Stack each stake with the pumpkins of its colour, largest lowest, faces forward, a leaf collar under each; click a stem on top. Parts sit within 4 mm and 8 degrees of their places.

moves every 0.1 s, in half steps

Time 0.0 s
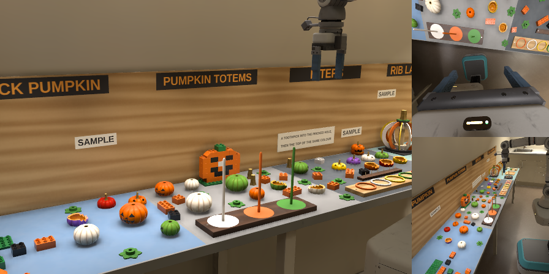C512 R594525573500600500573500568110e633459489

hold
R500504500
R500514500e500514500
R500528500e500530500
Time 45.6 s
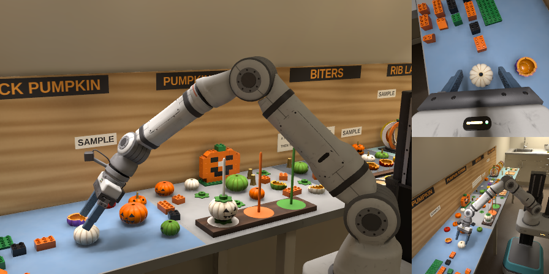C512 R425615521444581481467500594083e532520506

R500552500
R500542500
R500530500
R500514500
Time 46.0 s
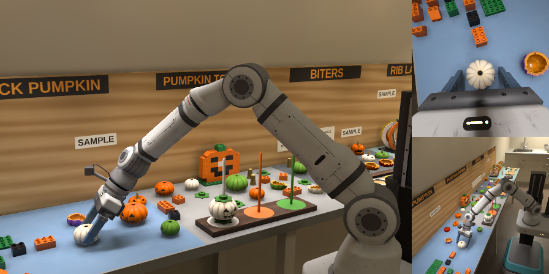C512 R425625521444581481467500594083e528523507

hold
hold
hold
R502500501500500500480
hold
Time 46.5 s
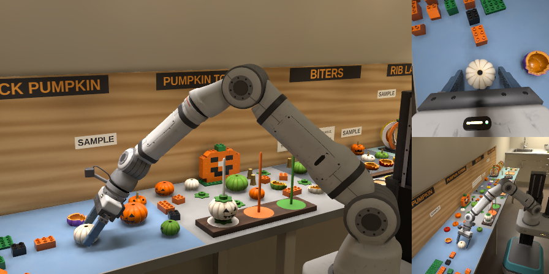C512 R425626521444581481467500594080e528524507

hold
hold
hold
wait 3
R502478501500504500496
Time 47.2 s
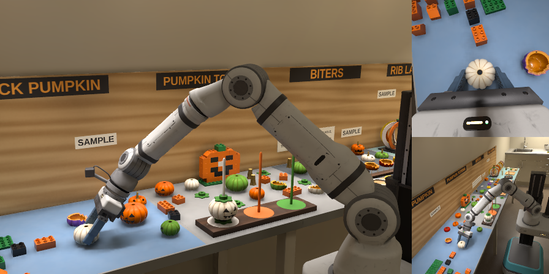C512 R425626521444581481467500594065e528524507

R506454502500508500500
R521424509500522500500
R538406520500536500505
R554398528500546500500
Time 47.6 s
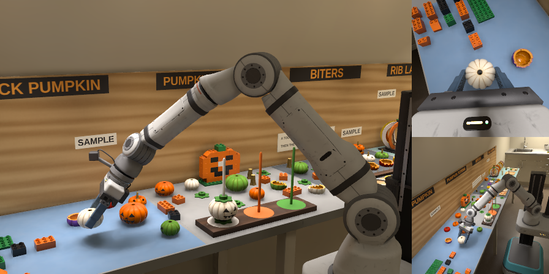C512 R429613523442581489482500598065e537515503

R566404532500552500500
R575414537500552500500
R583420540500550500500
R589428543500550500500
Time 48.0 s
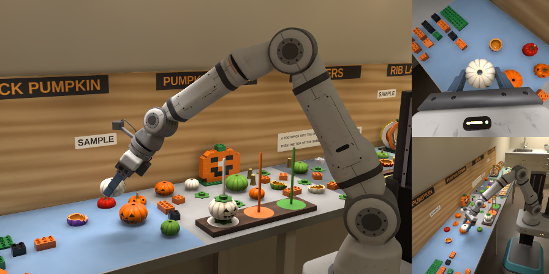C512 R444594531442581511518500598065e555502497

R594432542498550499500
R599436540500552497500
R601436537501556498500
R600440531501560498500
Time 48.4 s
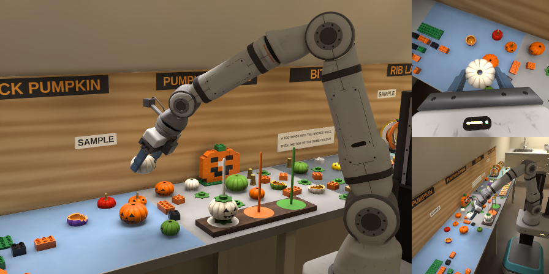C512 R464580539450581531553500585065e573495491

R598442527501560498500
R595446525500560497500
R593450521498562499500
R592454519500562500500
